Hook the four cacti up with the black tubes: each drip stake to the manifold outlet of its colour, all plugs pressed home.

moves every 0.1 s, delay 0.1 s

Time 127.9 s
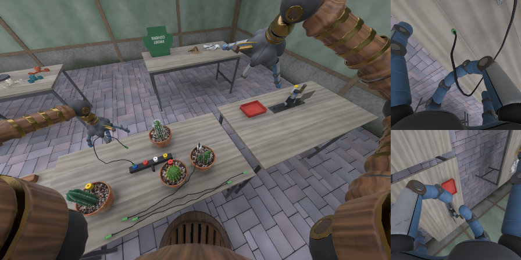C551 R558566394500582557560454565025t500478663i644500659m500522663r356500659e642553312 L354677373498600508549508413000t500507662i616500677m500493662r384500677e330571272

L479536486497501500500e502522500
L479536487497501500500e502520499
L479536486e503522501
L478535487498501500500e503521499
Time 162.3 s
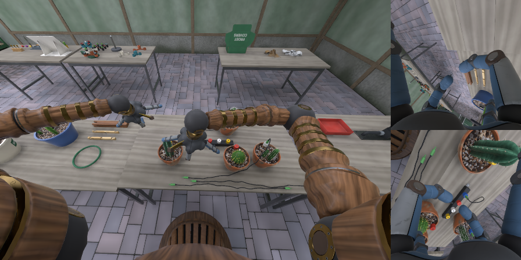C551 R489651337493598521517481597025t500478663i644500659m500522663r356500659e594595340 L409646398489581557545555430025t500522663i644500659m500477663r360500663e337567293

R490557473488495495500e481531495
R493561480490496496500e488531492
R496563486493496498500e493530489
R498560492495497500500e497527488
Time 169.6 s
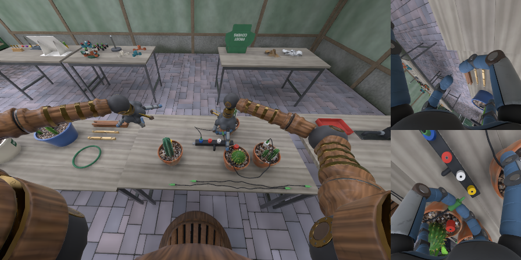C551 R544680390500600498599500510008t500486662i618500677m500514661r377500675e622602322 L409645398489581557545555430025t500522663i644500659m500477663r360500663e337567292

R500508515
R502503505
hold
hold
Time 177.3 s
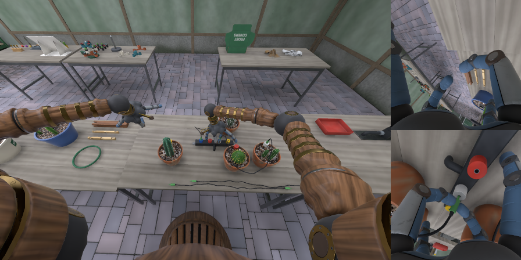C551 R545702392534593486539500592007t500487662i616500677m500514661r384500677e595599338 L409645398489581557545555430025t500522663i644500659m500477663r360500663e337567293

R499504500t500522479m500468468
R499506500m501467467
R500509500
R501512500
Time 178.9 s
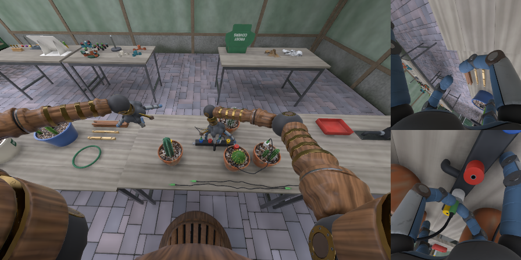C551 R544705392534593486539500592007t500486662i616500677m499513662r385500677e594600338 L409645398489581557545555430025t500522663i644500659m500477663r360500663e337566292

Rt500523479m501467467
Rt500518485m501474476
R502498499t500506495m500490493
R501498499t500499500m500499500
R501498499501500501500t500498500m500501500
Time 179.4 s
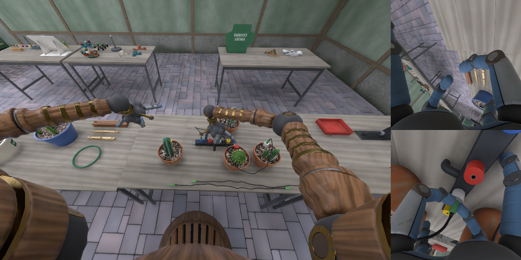C551 R544704392534593486539500592007t500486662i616500677m499513662r385500677e594600338 L409645398489581557545555430025t500522663i644500659m500477663r360500663e337567292

R501496499t500498500m500502500
R502492498500500500500t500498499m500502499
R503487498m500502499
R503486499t500499499
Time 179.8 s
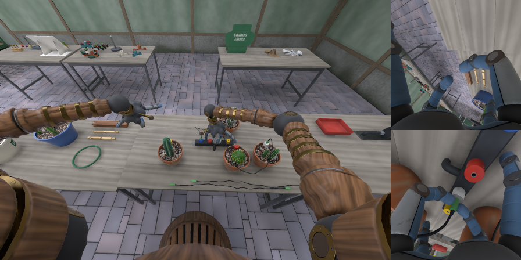C551 R544702392534593486539499592013t500483662i616500677m499516662r385500677e595599338 L409645398489581557545555430025t500522663i644500659m500477663r360500663e337567292

R503487499i504500498r496500498
Ri505500497r494500497
Rt500499501i516500491m500501501r485500492
Ri517500490r480500488
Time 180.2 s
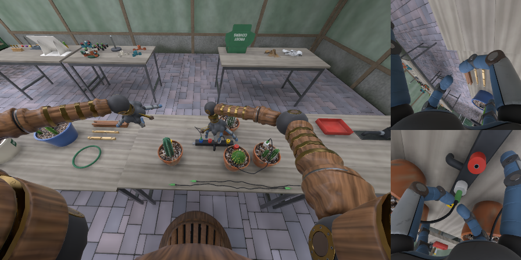C551 R545698392534593486539499592014t500483661i620500675m499517662r381500675e597597338 L409645398489581557545555430025t500522663i644500659m500477663r360500663e337567292

R501499499i516500489m501502501r480500488
Rt500502501i516500487m501498501r483500487
Rt500504501m501496501
Rt500505500
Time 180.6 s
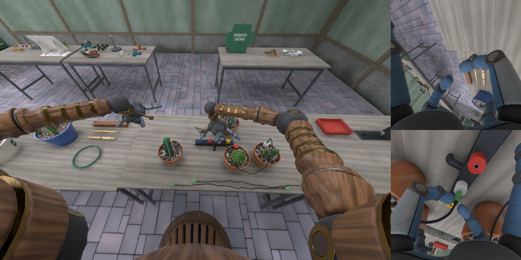C551 R545698392534593486539500592015t500483663i640500662m500517663r358500661e597597338 L409645398489581557545555430025t500522663i644500659m500477663r360500663e337567292

Rt500505500m500495500r497500498
Rt500501500m500494500
Ri501500500m500494500
Rt500505496m500493494r502500502
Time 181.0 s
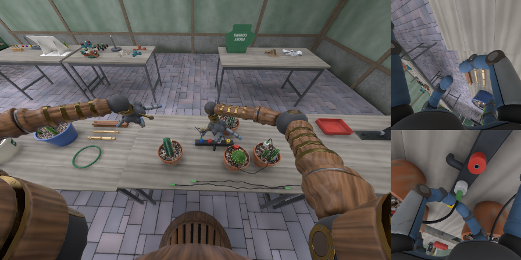C551 R545698392534593486539500592006t500486664i645500657m500512664r353500657e597597338 L409645398489581557545555430025t500522663i644500659m500477663r360500663e337567292

Rt500516488i497500503m500481482r504500504
Rt500524478i493500506m500470467r507500506
Rt500526476i493500506m500466463r509500508
Ri492500506m500465462r508500506
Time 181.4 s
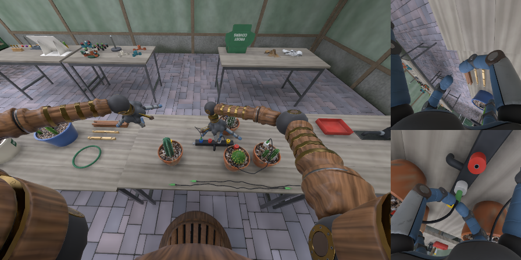C551 R545698392534593486539500592006t500487664i642500661m500512664r358500661e597597338 L409645398489581557545555430025t500522663i644500659m500477663r360500663e337567293

Ri492500506r508500506
Ri492500506m500465461r507500505
Ri492500505
Ri492500505
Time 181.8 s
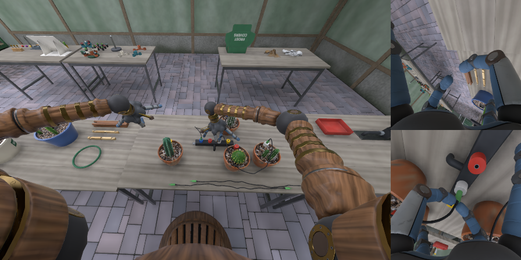C551 R545698392534593486539500592006t500487664i633500668m500513664r371500671e597597338 L409645398489581557545555430025t500522663i644500659m500477663r360500663e337567293

Ri492500505r499500499
Ri492500505
Ri491500505
hold
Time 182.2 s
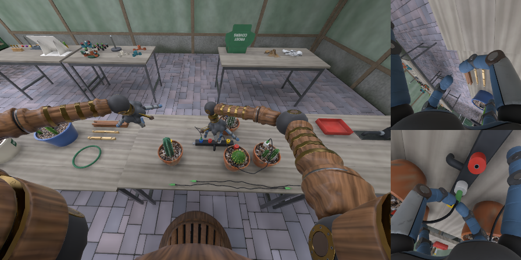C551 R545698392534593486539500592006t500487664i624500674m500513664r375500674e597597338 L409645398489581557545555430025t500522663i644500659m500477663r360500663e337567293

hold
R501501499i497500501
R500502500
R500503500
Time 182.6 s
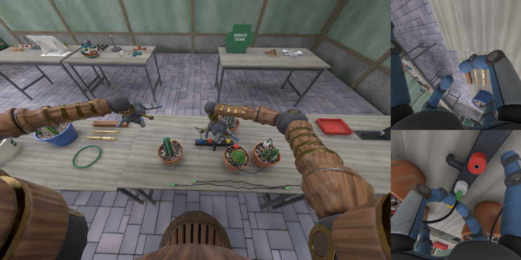C551 R545698392534593486540500592006t500487664i617500677m500513664r376500674e596597338 L409645398489581557545555430025t500522663i644500659m500477663r360500663e337567293

R500505499i498500500
R501509499
R501512499
R501515499e491506502
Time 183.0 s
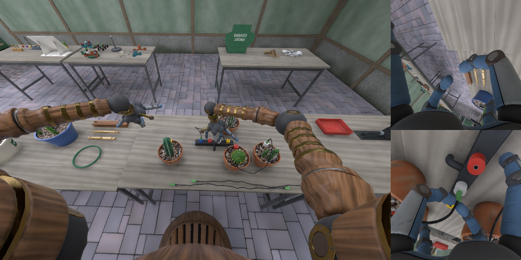C551 R545699393534593486540499592006t500487663i615500677m500513664r376500674e596598339 L409645398489581557545555430025t500522663i644500659m500477663r360500663e338567294

R501517499
R501517500
R501516500
R502510500
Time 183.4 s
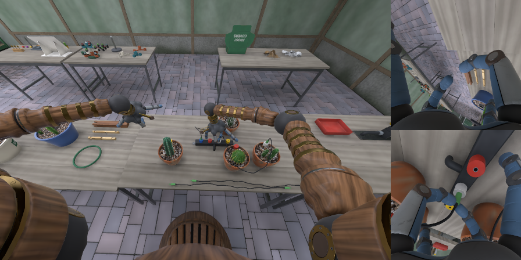C551 R544700393534593486539500592006t500487661i615500677m495513663r376500674e595599340 L409645399489581557545555430025t500522663i644500659m500477663r360500663e338567295

R502504500
hold
R502503501
hold
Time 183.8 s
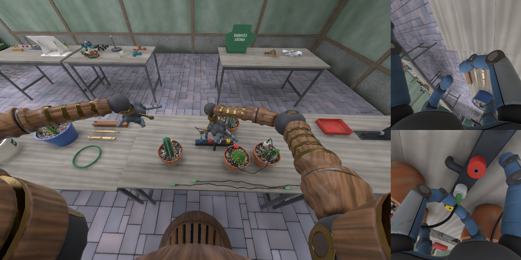C551 R544700392534593486539500592005t500488661i615500677m493513663r376500674e596598339 L409645398489581557545555430025t500522663i644500659m500477663r360500663e338567293

hold
R502501501t500519485m504471473r496500498
R502499501t500507495m502489492r499500499
Rt500499500m501500500r501500500
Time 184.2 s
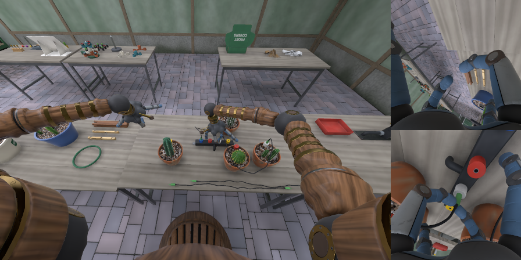C551 R544700392533593485539500592000t500490661i615500677m490505658r375500673e596598338 L409645398489581557545555430025t500522663i644500659m500477663r360500663e337567293

Rt500497500m503509505r501500501
Rt500496501m503509505
Rt500497500m503507503
R499499500t500494500i509500496m503508501r494500497
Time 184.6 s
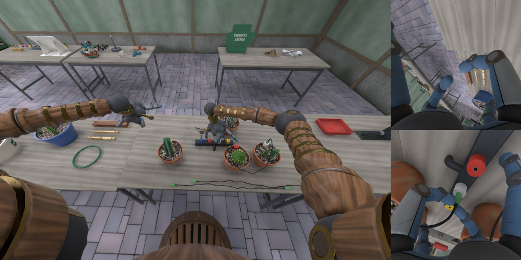C551 R544700392534593486540500592010t500485662i615500677m493514663r375500674e596598338 L409645398489581557545555430025t500522663i644500659m500477663r360500663e337567293

R497496500t500491501i519500490m505508500r488500492
R492491502t500491501i518500490m505506500r491500494
R486485503t500497501i519500488m504503500r487500490
R480476503502498502500i514500490r492500494e491488507
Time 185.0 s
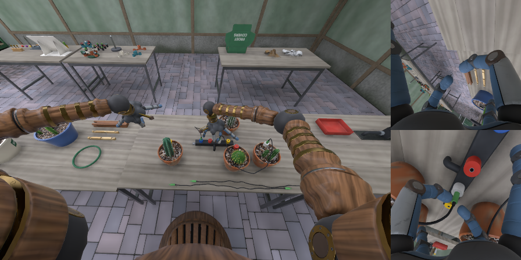C551 R540696393533593486539500592026t500475662i634500666m498522663r365500667e593597339 L409645398489581557545555430025t500522663i644500659m500477663r360500663e337567292

R477468501505497505500i510500492m502501500e502484504
R480462493510496508500t500501500i506500495r495500496e521483497
R486461483513494510500r495500495e537485489
R490463476515493512500r494500495e545488483
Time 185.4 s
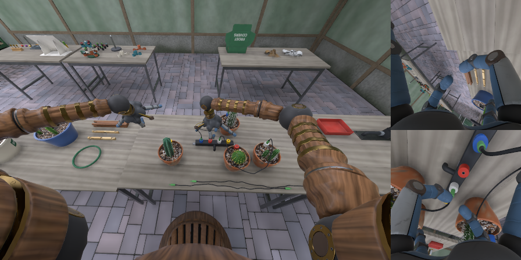C551 R532681391524597501534490594025t500477662i645500658m500522663r358500661e603589338 L409646397489581557545555430025t500522663i644500659m500477663r360500663e338567292

R493466471516492513500e547492478
R493468466517492513500e546496474
R490470458516492513500e542501472
R486477449513492511500e532506475
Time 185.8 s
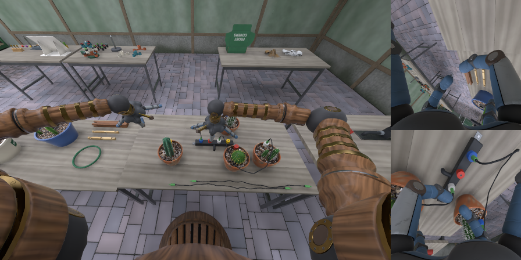C551 R526667378504596528526472592025t500477662i646500658m500523663r356500659e622586327 L409645398489581557545555430025t500522663i644500659m500477663r360500663e337567292

R481488443507493508500r498500498e517511484
R476499442500495504500e499515497
R473508444494496501500e483516508
R472514446490497498500e473516515
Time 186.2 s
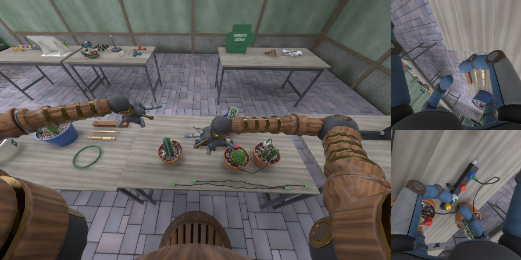C551 R516665354494595531520471593025t500477662i646500658m500523663r356500659e624592325 L409645398489581557545555430025t500522663i644500659m500477663r360500663e337567293

R471517446487497496500r497500497e465517519
R471519445485496496500e461519518
R472521447485496495500e460521516
R476525454486495496500e463522510
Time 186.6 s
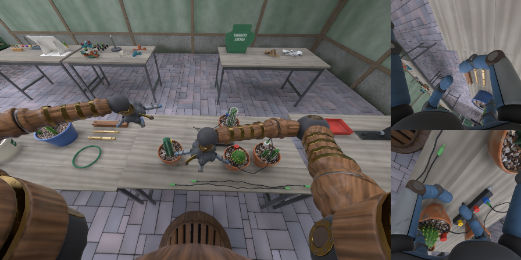C551 R503673330499599512514489598025t500477662i646500658m500523663r356500660e608600332 L409645398489581557545555430025t500522663i644500659m500477663r360500663e337567293

R483531466490495497500e474522503
R489539477493495499500e485523497
R494546487496496501500e495523492
R498544494499497502500e500520490
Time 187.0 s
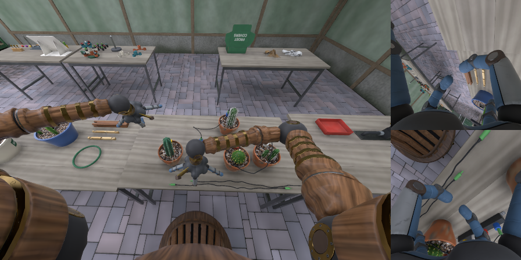C551 R498690319501600500507500600025t500477662i646500658m500523663r356500660e600610332 L409645398489581557545555430025t500522663i644500659m500477663r360500663e338567293

R501532497e502514492
R501518498e502509495
R501507500e501503498
hold
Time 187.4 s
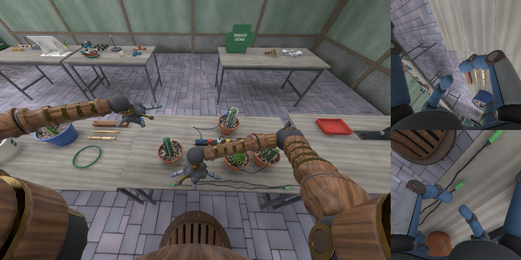C551 R497700318500600500505500600025t500477662i646500658m500523663r356500660e600614329 L409645398489581557545555430025t500522663i644500659m500477663r360500663e337567293

hold
hold
R499503501
R497509503
R495518504
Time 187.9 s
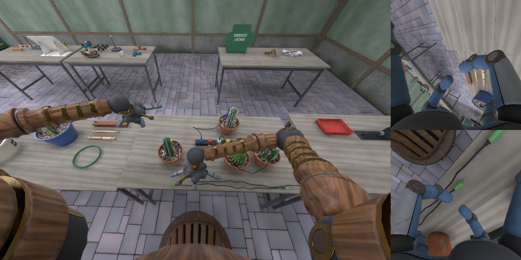C551 R497701319500600500505500600025t500477662i646500658m500523663r356500660e599615329 L409645398489581557545555430025t500522663i644500659m500477663r360500663e337567293

R495527505
R496532503e493512496
R498531502500500501500e495511496
R500524500e497509496
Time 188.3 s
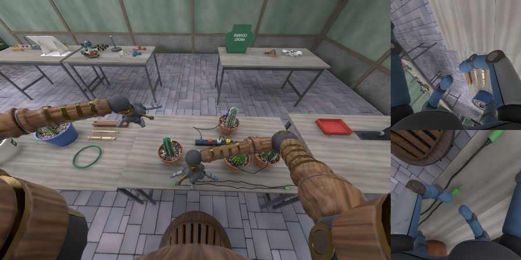C551 R495714321500600500505500600025t500477662i646500658m500523663r356500660e596621327 L409645398489581557545555430025t500522663i644500659m500477663r360500663e338567293

R501516500
R501509499
R501504499
R501501499r496500496
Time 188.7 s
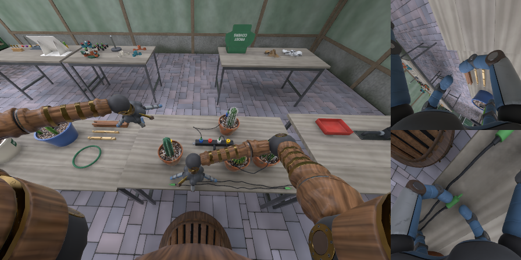C551 R494720321500600500505500600025t500478662i646500658m500523663r356500660e595622327 L409645398489581557545555430025t500522663i644500659m500477663r360500663e337567293

Rt500500501
Rr495500495
Rr495500494
Rr494500494
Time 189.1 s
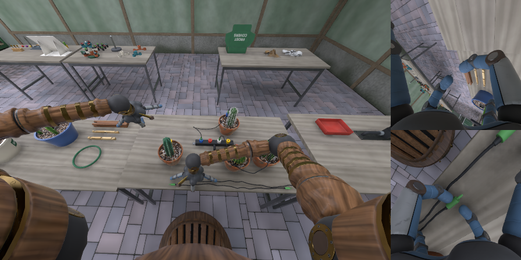C551 R494720321500600500505500600025t500478662i646500658m500523663r356500659e595622327 L409645398489581557545555430025t500522663i644500659m500477663r360500663e338567293

Rr496500495
Rr496500495
R501502499t500500502
Rr496499495
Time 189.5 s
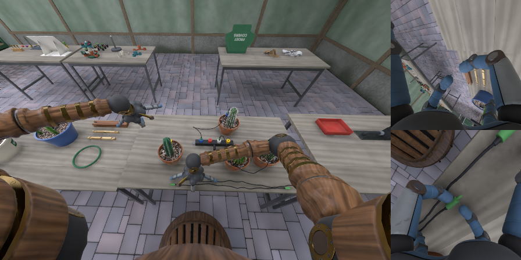C551 R494720321500600500505500600025t500478662i646500658m500523663r355500658e595623326 L409645398489581557545555430025t500522663i644500659m500477663r360500663e337567293

R501503500r496499494
R501500500t500499501r496499494
Rr495499493
Rr495500493
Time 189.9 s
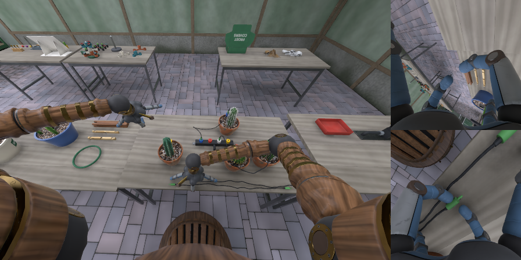C551 R494720321500600500505500600024t500478663i646500658m500522663r355500658e595623327 L409645398489581557545555430025t500522663i644500659m500477663r360500663e337567293

R501500499t500499501r497500497
hold
Rr497500496
hold
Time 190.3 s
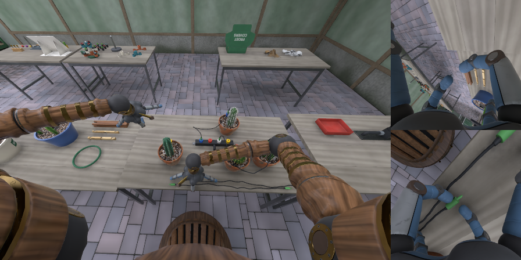C551 R494720321500600500505500600024t500478663i646500658m500522663r355500658e595623326 L409645398489581557545555430025t500522663i644500659m500477663r360500663e337567293

R500499498t500505500m500495500r498500498
R500498496r499500499
R501497495t500505500m500495500
R501498496t500505500m500495500
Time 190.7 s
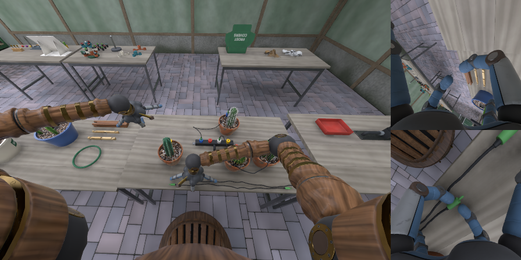C551 R494719320500600500505500600015t500483663i646500658m500518663r357500660e595623326 L409645398489581557545555430025t500522663i644500659m500477663r360500663e337567293

Rt500504500m500495500
Rt500502499i499500501m500496498r498500498
Rt500504496i495500504m500492494r501500500
Rt500506495i493500506m500490492r504500504
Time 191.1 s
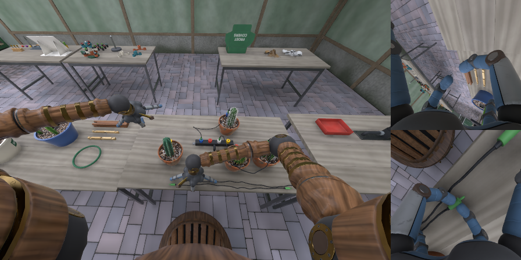C551 R494719320499600500505500600008t500486663i645500659m500514662r359500662e595623326 L409645398489581557545555430025t500522663i644500659m500477663r360500663e337567293

Ri492500506m500491494r506500505
Rt500503499i492500506m500496498
Ri492500506r503500502
Ri494500504r502500501
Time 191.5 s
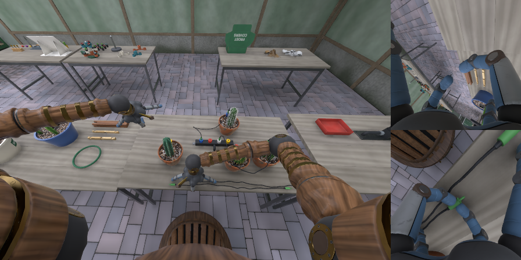C551 R494719320500600500505500600007t500487663i635500666m500514662r361500664e595623326 L409645398489581557545555430025t500522663i644500659m500477663r360500663e337567293

Rt500503498i497500502r501500500
Ri499500500r499500499
R501502499t500500499i505500496m500499499r498500498
R501503499t500497500i509500494m500502500r493500494
